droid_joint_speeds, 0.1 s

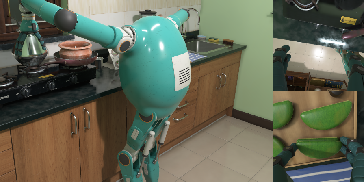R joints 57 100 -95 55 134 -60 -28, 273 -755 33, 0 1 -100, 96 -28 -1, 97, tips 0 -56 146, 12 57 147, -12 58 147. L joints 35 112 -12 96 -67 99 -79, 353 509 298, 0 0 -100, 0 -100 0, 126, tips 0 75 145, 12 -74 147, -12 -74 147. Torso joints 475. Base. Camera -912 1399 661, 54 -76 -36, -81 -59 3

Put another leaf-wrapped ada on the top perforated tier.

[0.02, 0.03, 0.01, 0.02, -0.03, -0.02, 0.02, 0.35, 0.000, 0.000, 0.000, 0.000, 0.000, 0.000, 0.000, 0.000, 0.000, 0.00, 0.01, 0.00, 0.00, 0.00, -0.01, 0.00, 0.00, 0.000, 0.000, 0.000, 0.000, 0.000, 0.000, 0.000, 0.000, 0.000, 0.000, 0.000, 0.000, 0.00]
